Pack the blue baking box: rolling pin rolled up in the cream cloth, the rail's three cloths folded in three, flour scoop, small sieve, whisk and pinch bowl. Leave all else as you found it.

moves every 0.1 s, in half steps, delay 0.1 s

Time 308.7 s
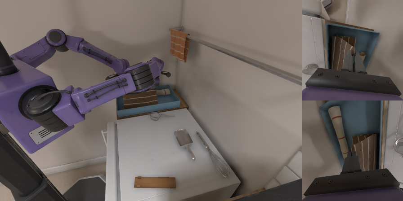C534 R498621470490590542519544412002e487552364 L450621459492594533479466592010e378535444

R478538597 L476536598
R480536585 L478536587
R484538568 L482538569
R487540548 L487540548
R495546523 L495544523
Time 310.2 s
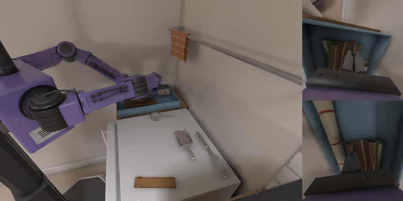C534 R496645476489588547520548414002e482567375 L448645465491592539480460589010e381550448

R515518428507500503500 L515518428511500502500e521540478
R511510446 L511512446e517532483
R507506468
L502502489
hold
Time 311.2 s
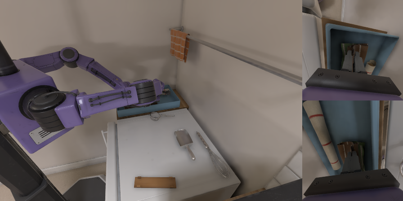C534 R498648465489586550519552416002e489566363 L451648454490589544480455587010e385557444

hold
R500500500500500500510 L500500500500500500510
R500498500500500500507 L499498498
R502498499500500500504 L499498498500500500505e499506506
L499496498e494508512
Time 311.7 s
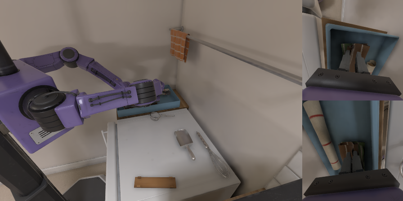C534 R498648465489586550519552416012e489566362 L451648454490589544480455587024e385557444

R500496497 L500494497e495510511
R500484490 L501482492e497500507
R503470480500500500504 L504470482500500500504
R505458472 L504458475
R507452468 L505452472
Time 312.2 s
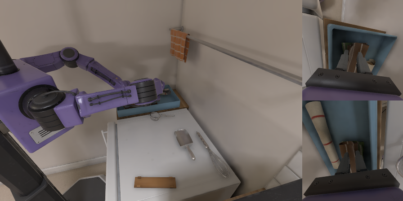C534 R499645463489586550519552416020e489565361 L451645452490589544480455587028e384557445

R506452467 L506450471
R505452469498500501505 L504450475500500500504
R499450478497502500500 L498450484497504500500e491468504
R491448487494506499504 L491448494493506500500e478466521
R484448492492508499500 L482448503490508500500e469464532
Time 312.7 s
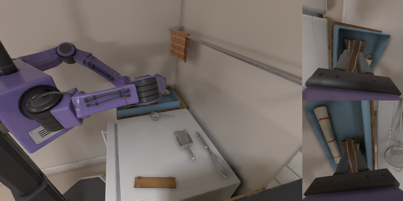C534 R500636457489586550518551416030e492558354 L452635447491589544481455587032e384551444

R481448494492508499503 L479448508489508498503e464462535
R479446495492508499500 L477448509489508498500e463462534
R481446494492508499504 L479448508489510498500e463466534
R481446494492510499500 L480448507490510500500e461470532
R483450493492510499500 L480450507490510500500
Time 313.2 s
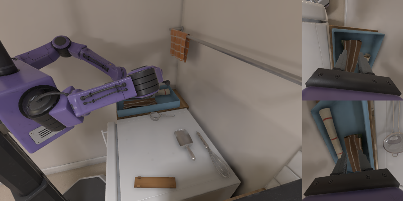C534 R496625456493589546514546413036e491550352 L448625449495593537486462592035e377543450

R487464495 L485464506
hold
hold
hold
hold
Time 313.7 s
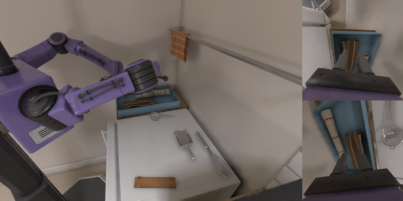C534 R494620455495590543511544411036e490545352 L446620450496594534489466593035e372540454

hold
hold
hold
R498500501
hold
hold
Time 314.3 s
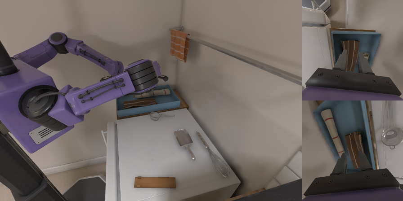C534 R494620455495590543511544411036e490545352 L446620450496594534489466593035e372540454

R498498501 B500500497
B501500486
R500498500 B501500470
R503500498 L503498498 B502500454
R505500494 L505498494500500500500 B502500442
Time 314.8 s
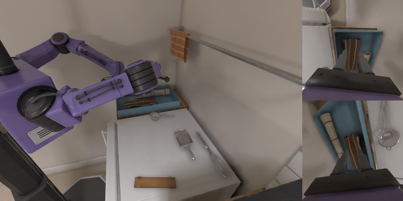C534 R498619451497590543507543410036e489545347 L449620447497594534493466594035e376540454

B503500433
R502500496 B503500429
B503500428
B503500431
B503500437
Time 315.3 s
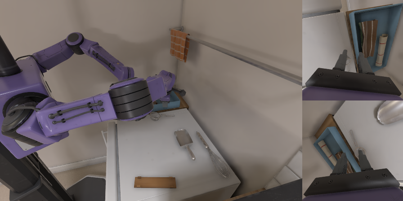C534 R518620415507590543485544411036e484545317 L470620423506594534516466593035e401540448

B502500448
B501500460
L498500504 B501500475
R496498505
R497500507 L497500507
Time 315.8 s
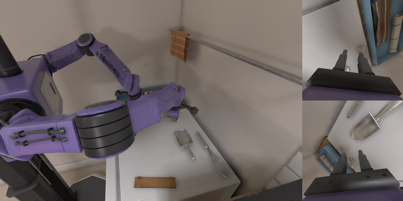C534 R527620387515590541470544415036e476545297 L481619403511594532532466588035e417540440

hold
R500500503
hold
hold
R497488517510498497500 L510488532511504495500
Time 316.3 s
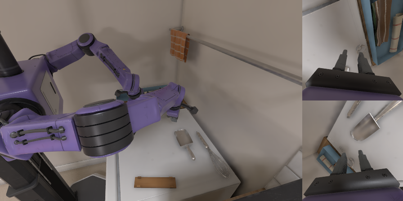C534 R527620388515590541470544415036e476545297 L481620404512594532532466588035e417539441

R493478535521494495500 L522478565520510491500
R489468550529492492500 L529468592530514486500
R488466555533490491500 L532466600533514484500e483480524
R486464556535490490500 L534464601534514483500e483482524
R488466555535490490500 L536464602534514483500e484486526
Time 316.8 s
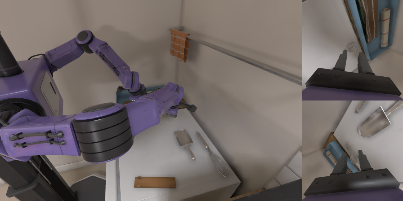C534 R525616394516583553474555421036e476546295 L484616416520588543535453581035e415536443

R489464557535492490500 L536466599534516483500e483486524
R489464557535492490500 L536466599534516483500e485488523
R489464557535490490500 L537466597534516483500e486492522
R487466558535490490500 L538464595534514483500e486494522
R489466557535494490500 L539466593535514480500e486496525
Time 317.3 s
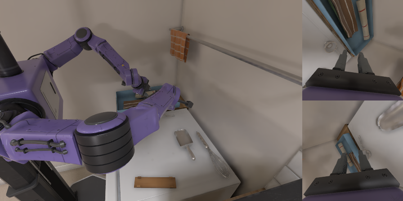C534 R523609405517568572483574434036e477551293 L492609436535573559535432564035e411534448

R492466557536496492500 L540466592534516479500
R494466558536498492500 L539468590533518477500
R497468558536500492500 L539468590532518475500
R501468560536500492500 L540468587530518474500
R504468561536500492500 L541468586532518472500e488508525
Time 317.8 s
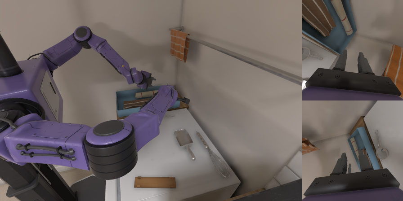C534 R522602417518548586490588453036e478557295 L500602454551552569530415542035e409533453

R505468563536500492500 L540468584532518472500e491512526
R507468561536500492500 L542468583533518474500e493516525
R509468562536502492500 L541470582532518475500e495516521
R509472557534502493500 L539472576530516476500e500522517
R509480540525502497500 L526478555522512482500
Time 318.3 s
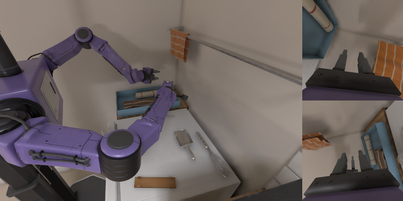C534 R522596429520525595496597476036e479571301 L508596471566526570517403520035e407535458

hold
L505494511
hold
R499498498502500499500
hold
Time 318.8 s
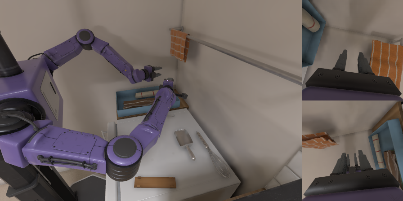C534 R524593434521514597497599486036e478581305 L512593478571514569510401510035e407537460

hold
hold
hold
L499498498
R500498500e503500500 Le497504500
Re504502499 L500498500e493508500
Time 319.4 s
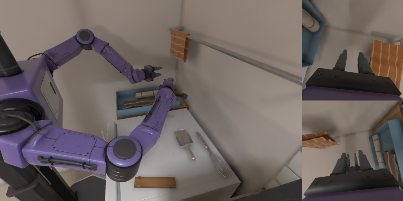C534 R524593434521514597497599487036e478581305 L512593478571514569510401510035e407537460

Re506502498 Le490514500
Re506504498 Le488518501
Re508504497 Le486520500
Re506506498 Le484524502
Re505508497 Le483526500
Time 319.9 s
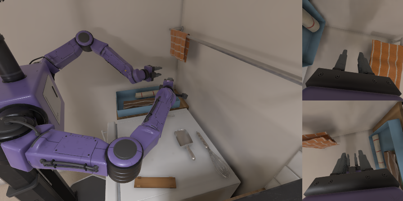C534 R524593434521514597497599487036e479582304 L512593478571514568510401510035e405540460

Re503510498 Le483528500
Re503510498 Le483528500
Re502510499 Le484528499
R500500500e502510499 Le486526498
Re500512500 Le489522498
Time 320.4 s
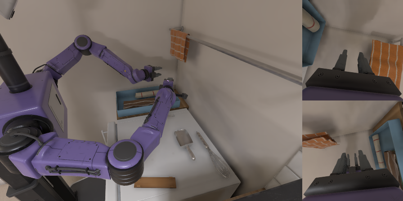C534 R524593434521514597497599487036e480584304 L512593478571514569510401510035e401545460

Re500510500 L500500500e492518499
Le494512499
hold
hold
hold
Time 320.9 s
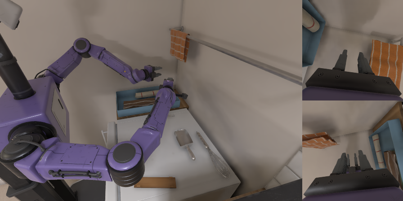C534 R524593434521514597497599487036e480586304 L512593478571514568510401510035e400548459

R500500503502502499500 L500500503502500499500
R504490517509512496500 L507492517507504490500
R509478533519522492500 L514486534514508482500
R513468542528530488500 L522478548520510476500
R515464546531534485500 L523478553523512474500
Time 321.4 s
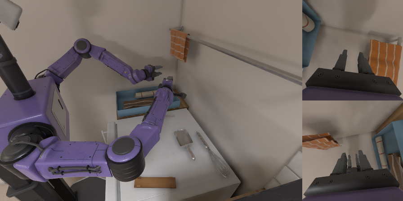C534 R524591437528507596499600493036e480582306 L513592481574507567505400505035e400549460

R522466541533536484500e490450573 L525476549522512472500
R524466537534538486500e492480575 L527476545524514471500
R525468536534538486500 L528476539524514471500
R524468534534538486500 L528478536525512473500
R524472537530536484500 L527478535522510472500e528534488
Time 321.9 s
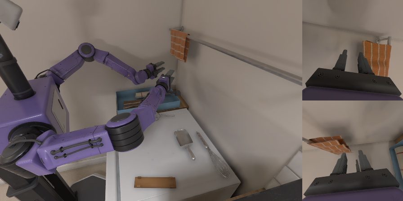C534 R528584446549483585510598514036e478572320 L519587490578482560485402490035e402555463

R521472537528532480500 L526480533520508473500e535536477
R521474534525530480500 L526478530519508475500e540536469
R522474531525530480500 L528478526519508475500e541544468
R522474528525530480500 L529478524519508475500e542552466
R520476525523528481500 L527480520517506476500e541558464
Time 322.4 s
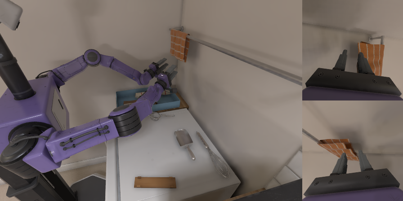C534 R533579453562461568527592528036e475577337 L524583497576460552467408478035e409563459

R513482515517522486500 L518484512512504482500e527546476
hold
hold
hold
hold
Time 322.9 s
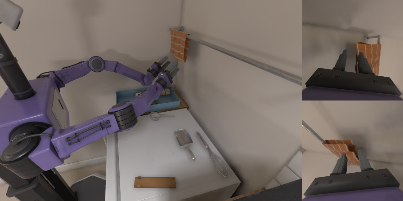C534 R535576455566450557538587532036e470583348 L527580499573450547458413473035e414571455

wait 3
R500500500
hold
hold
R500502500
hold
hold
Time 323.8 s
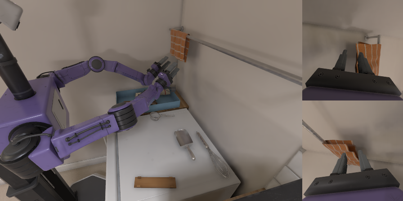C534 R536576456566450557538587532036e470583348 L527580499573450547458413473035e414571455

hold
R514486502500502500500 L509488506e507504490
R527474508500504500500 L518476512e513508481
R536466509 L523466515e519512475
R536464509500506500500 L522466514e518512473
R526466506500506500500 L518464512e514508478
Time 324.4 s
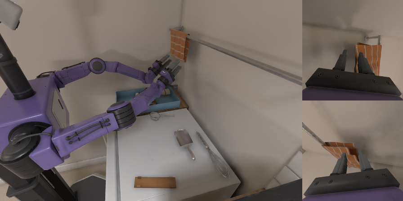C534 R540573457567450555538587532036e469583351 L530577501573450547458413473035e415572452

R520466503500506500500 L513464505e509500481
R511468502 L507466503e505492487
R506468501 L504470502e505492489
R507472507 L507474507e506504491
R511476509 L513478508e507518493
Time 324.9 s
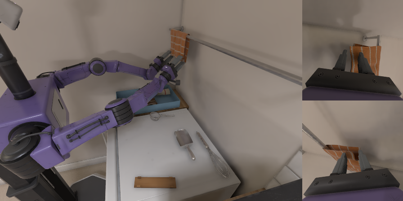C534 R543566457568450553539587531036e466583354 L532571502573450547458413473035e417572449

R511486509 L512486506e508520497
L508492504e505514497
hold
hold
hold
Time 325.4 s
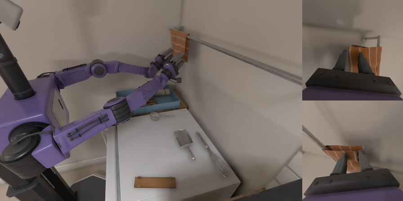C534 R545564459568450554539587531036e464583358 L534568503573450547458413473035e418575448

hold
hold
hold
hold
hold
hold
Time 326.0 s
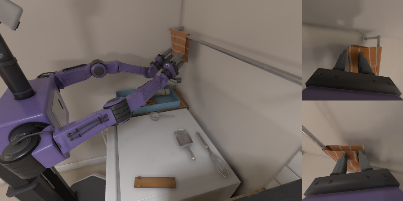C534 R545564459568450553539587531036e464583358 L534568503573450547458413473035e418575448

hold
hold
hold
hold
R501498502500500500490 L501500502500500500492
R504498502500500500490 L502500503500500500490
